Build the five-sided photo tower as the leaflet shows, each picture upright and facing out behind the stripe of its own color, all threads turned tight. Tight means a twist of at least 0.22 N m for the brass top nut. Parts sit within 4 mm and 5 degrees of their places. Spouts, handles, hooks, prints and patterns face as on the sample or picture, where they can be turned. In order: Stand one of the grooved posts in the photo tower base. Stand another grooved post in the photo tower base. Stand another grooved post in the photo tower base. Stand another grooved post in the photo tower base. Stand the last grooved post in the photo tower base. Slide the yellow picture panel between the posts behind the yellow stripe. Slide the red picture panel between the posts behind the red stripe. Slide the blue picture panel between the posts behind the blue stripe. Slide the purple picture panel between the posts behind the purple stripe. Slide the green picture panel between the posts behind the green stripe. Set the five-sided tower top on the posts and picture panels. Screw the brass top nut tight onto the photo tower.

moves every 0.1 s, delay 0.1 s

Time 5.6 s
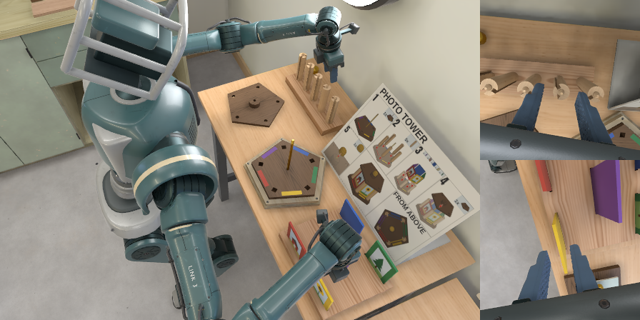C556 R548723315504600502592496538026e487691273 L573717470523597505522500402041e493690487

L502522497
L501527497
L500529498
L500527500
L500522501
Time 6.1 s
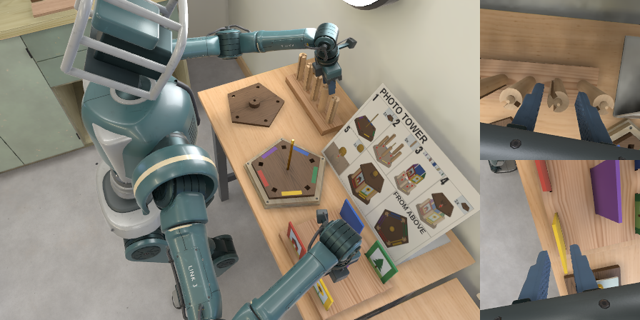C556 R548723315504600502592496538026e487691273 L573730469523597505522500402041e491697487

L500516500
L500508500
hold
hold
L500500500500500500460
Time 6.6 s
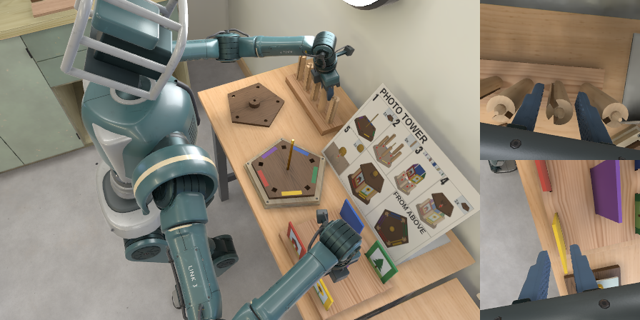C556 R548723315504600502592496538026e487691273 L573735469523597505522500402041e490699487

hold
hold
hold
hold
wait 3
L500493500
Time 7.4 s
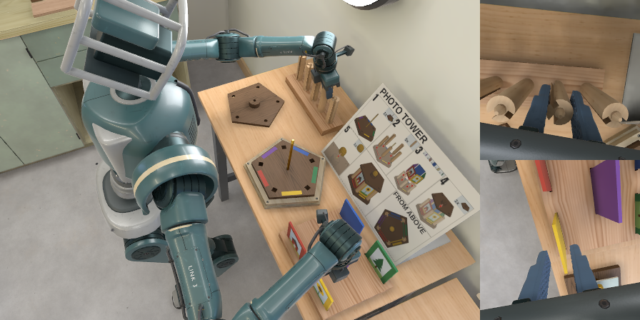C556 R548723315504600502592496538026e487691273 L573735469523597505522500402026e490699486

L500484500
L499476499500501500500
L496472495500503500500
L487471485500505500500
L478472473500508501500
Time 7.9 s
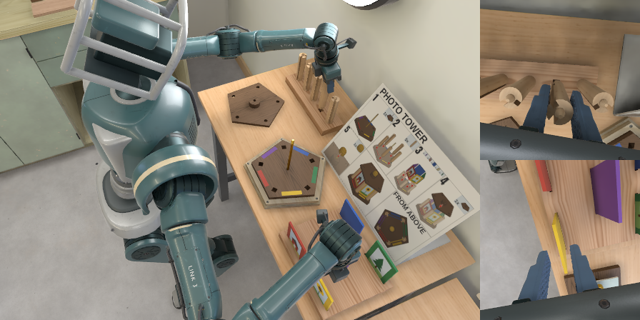C556 R548723315504600502592496538026e487691273 L572724467523597504519500402026e491694488

L470482463500511501500e496495510
L465492456500514501500e494490515
L462499454500516501500e494488515
L461501454499518502500e497489509
L461502453499519502500e499492504
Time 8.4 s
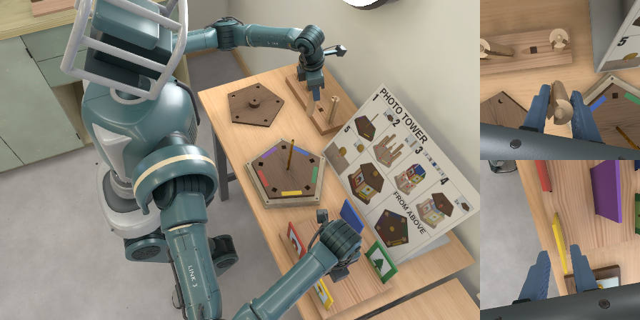C556 R548723315504600502592496538026e487691273 L554718446523597500495501400026e489690494

L462502453499519501500e502491500
L462501452499519501500
L463501451499520501500
L465501450499519500500
L468501449499518500500
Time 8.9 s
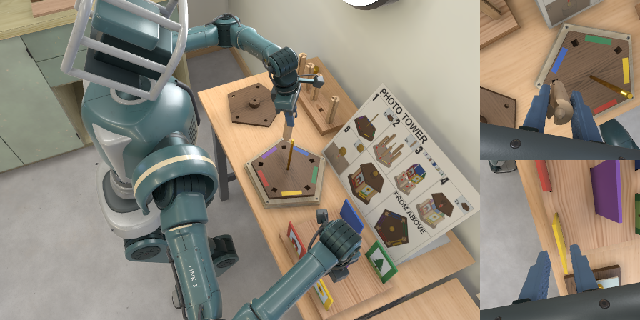C556 R548723315504600502592496538026e487691273 L533718421520598491460500409026e492688489

L475501446499516500500
L483501445500514499500
L496503449500511499500
L507506457499508499500
L508510472499505499500
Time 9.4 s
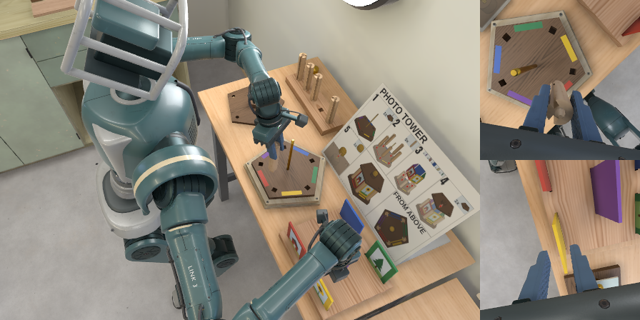C556 R548723315504600502592496538026e487691273 L525719393518597486437500422026e499687470

L505513487
L502509496
hold
hold
hold
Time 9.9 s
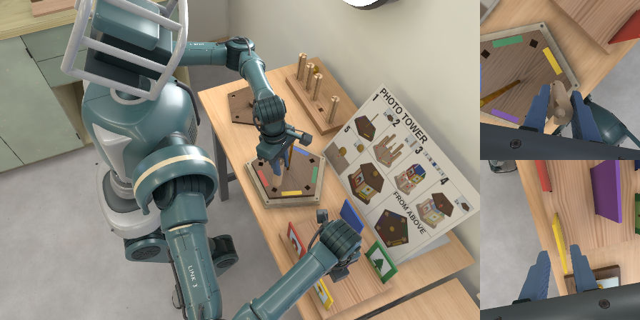C556 R548723315504600502592496538026e487691273 L526723387518597484435500424026e500689467

L499505500500501501500
L498510499
L497513499500501500500
L497513499500501500500
L499513499
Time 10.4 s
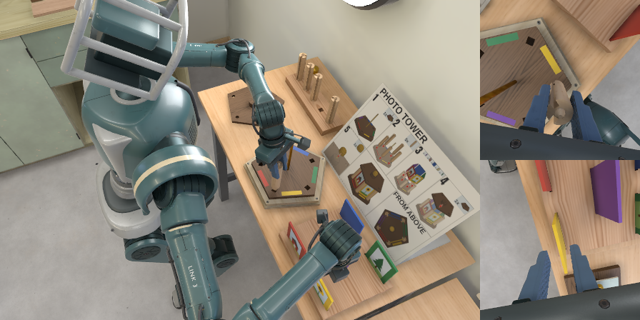C556 R548723315504600502592496538026e487691273 L525728387518597484434500425026e499691467

L500512500
L500512501
L500513501
L500511501
hold
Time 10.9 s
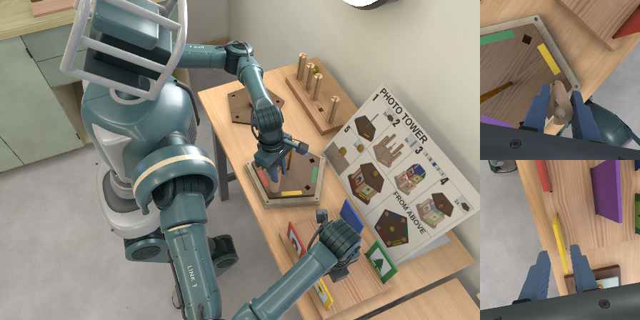C556 R548723315504600502592495538026e487691273 L525732387518597484434499425026e498693468

hold
hold
L501510500
L501513500
L501514500
L501515500
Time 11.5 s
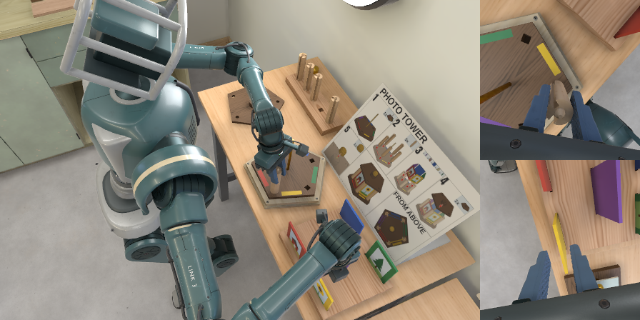C556 R547723315504600502592495538026e487691273 L525733386517597484434499425026e498694467

L501516500
hold
hold
L501508500
L501502500500500500515
L501501500
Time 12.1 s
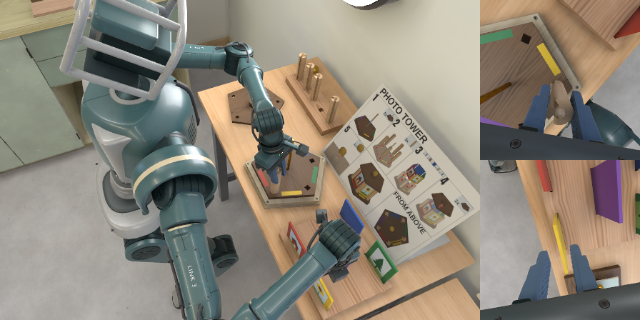C556 R548724315504600502592496538026e487691273 L525733386517597484434499425026e498694467

hold
L500499500
hold
hold
hold
L500492500
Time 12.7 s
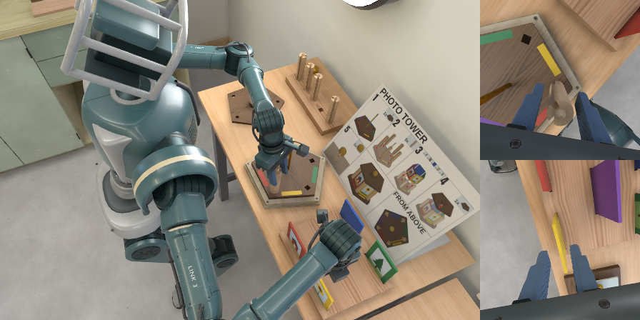C556 R548723315504600502592496538026e487691273 L526733386517597484434499425041e498694467

L500483500
L500475500
L499472502
L494475514500497501500e499493510
L489479530500493501500
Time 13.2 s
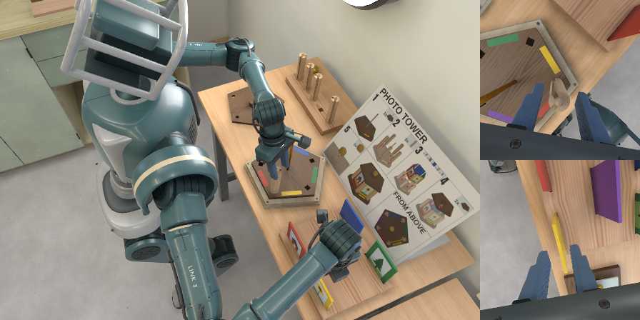C556 R548723315504600502592496538026e487691273 L525722388517597484434499425041e499688469

L489488546500489501500e490491541
L493496556501485502500e485489549
L504500561501481503500e481494547
L514501561501479502500
L520502560501477502500
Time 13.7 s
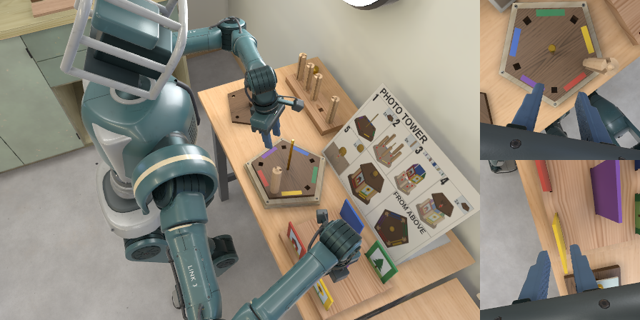C556 R548723315504600502592496538026e487691273 L523718415518598490457498410041e491685492

L524502559502476502500
L526501558502475501500
L528500557501474500500
L528501557501474499500
L529501557502475499500
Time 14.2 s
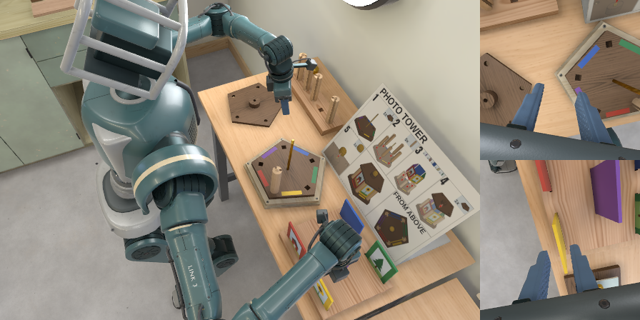C556 R548723315504600502592496538026e487691273 L537718446518598500502499400041e481684505

L529501556502476498500
L528500556501477498500
L528500556501479498500
L528500556501481497500
L526501551501485497500
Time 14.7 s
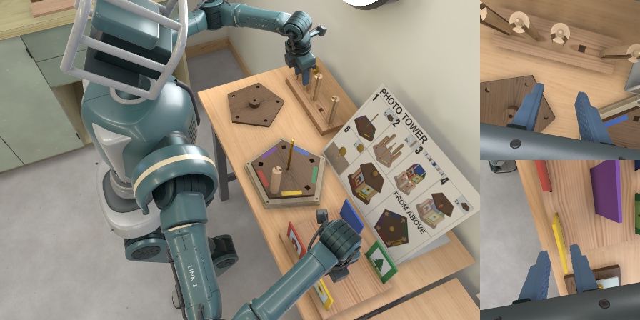C556 R548723315504600502592496538026e487691273 L553719477519598510544500410041e479682508

L523501545501489498500
L518500533501493499500
L512500521501497499500
L506500509501499499500
L502500502
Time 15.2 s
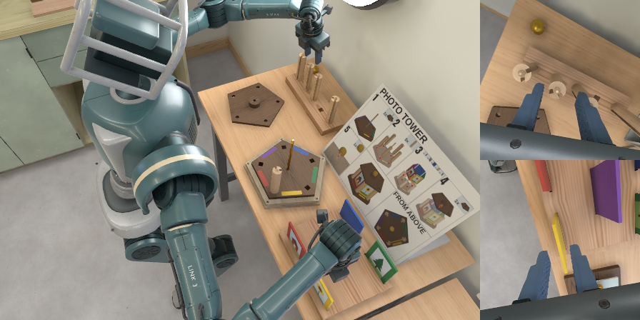C556 R548723315504600502592496538026e487691273 L563719496519597513557500418041e480680506

hold
hold
hold
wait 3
L499510499500501500500
L499519499
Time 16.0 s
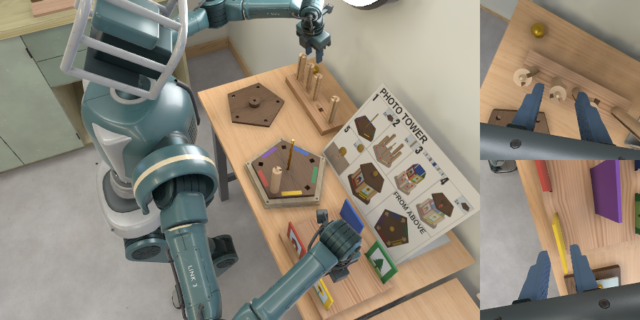C556 R548723315504600502592496538026e487691273 L563719495520597514557500418041e480681506

L500528500500501500500
L500530501500501500500
L499527500
L499520500
L500511500
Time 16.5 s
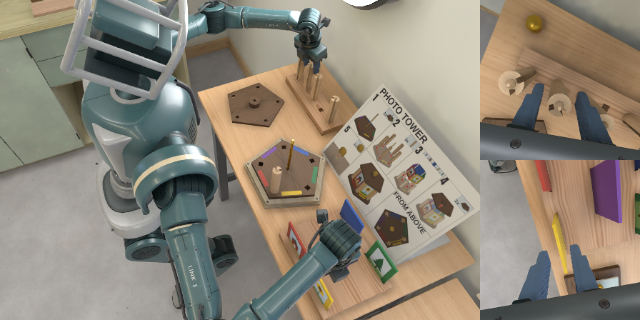C556 R548723315504600502592496538026e487691273 L562733495520597513556500417041e479688507

hold
hold
L500499500500500500460
hold
hold
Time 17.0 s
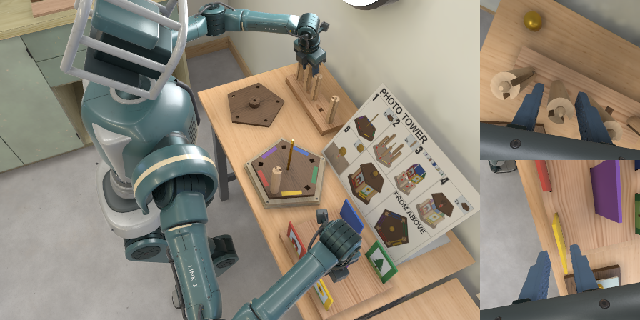C556 R548723315504600502592496538026e487691273 L562735495520597513556500417035e479688507

hold
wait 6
L500500501
hold
hold
L500492501
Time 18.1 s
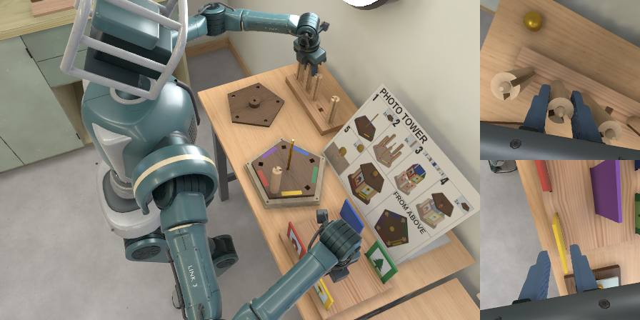C556 R548723315504600502592496538026e487691273 L563735495520597513556500417026e479688507

L499483500
L495476496500502501500
L489476489500504501500
L477482476500508501500
L468490462499512502500
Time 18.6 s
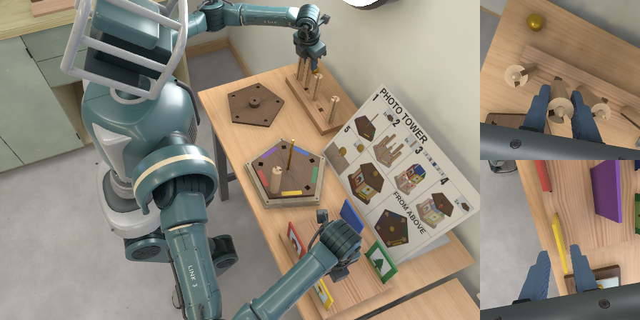C556 R548723315504600502592496538026e487691273 L559725492520597512552500415026e477684510

L472494450499516502500
L481496441499520503500
L490497436499523503500
L496497435499525502500
L499497435499526501500
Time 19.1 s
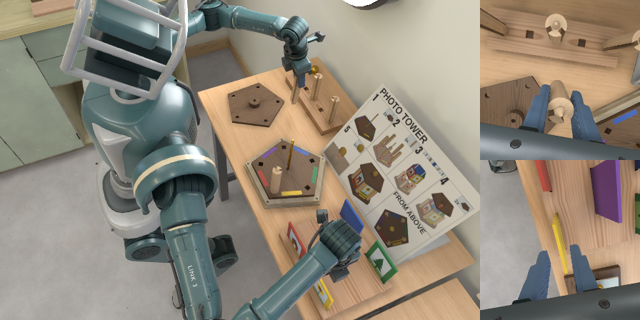C556 R548723315504600502592496538026e487691273 L548722463519598505519501402026e481685505

L501497436499526501500
L503496436498526500500
L504496436498527499500
L504496437499526499500
L503496437499524499500
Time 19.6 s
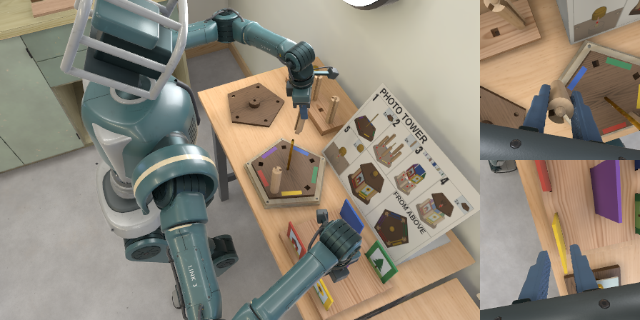C556 R548723315504600502592496538026e487691273 L548720428518598493470499405026e494683487

L503497437499522498500
L503497438499519497500
L504499442499515498500
L503502450499511498500
L502508466499507498500
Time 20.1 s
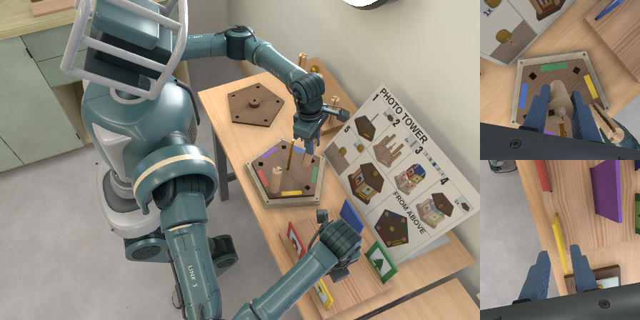C556 R548723315504600502592496538026e487691273 L550719395517597486438499421026e501681464

L501511483499504499500
L500509494
hold
hold
hold
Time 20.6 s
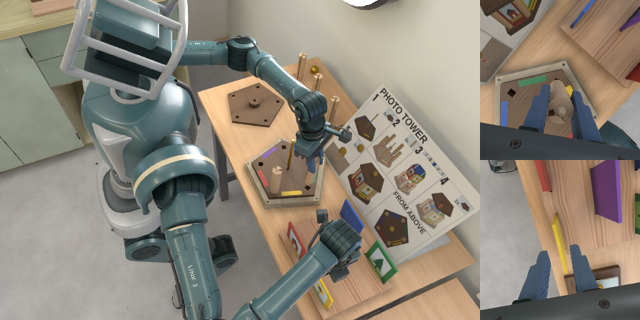C556 R548723315504600502592496538026e487691273 L550723388518597484434499425026e501682460

L501505500
L501510500
L500514499
L500515500
L500514500
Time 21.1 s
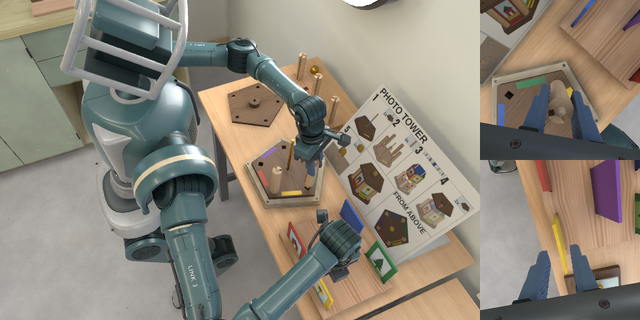C556 R548723315504600502592496538026e487691273 L550728388518597484434499425026e501685460

L500512500
L500511500
L500512500
L500510500
hold
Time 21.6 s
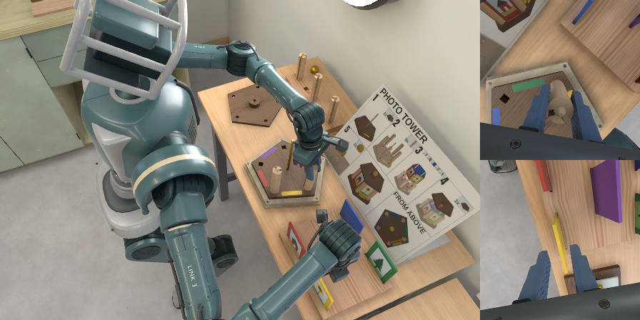C556 R548723315504600502592496538026e487691273 L550733388518597484434499425026e501687460

hold
hold
L500507500
L500510500
L501512500
L501515499
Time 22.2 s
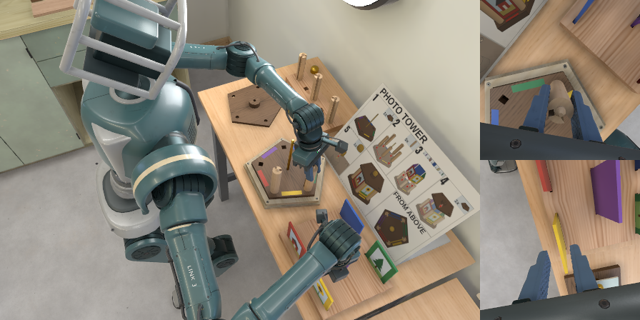C556 R547723315504600502592495538026e487691273 L550733388518597483434499425026e501688460

hold
hold
L501508500
L500502500500499500515
L500500500
hold
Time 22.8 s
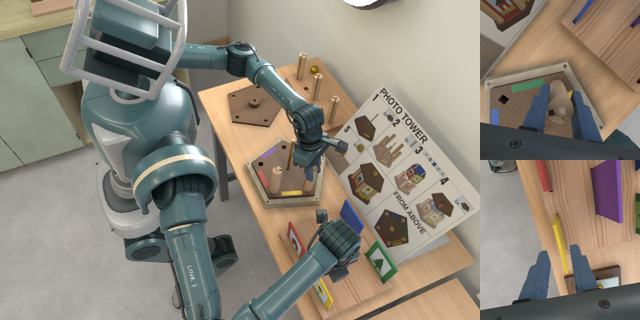C556 R548724315504600502592496538026e487691273 L551734388518597484435499424035e501688460

hold
hold
hold
L500492500
L500483500
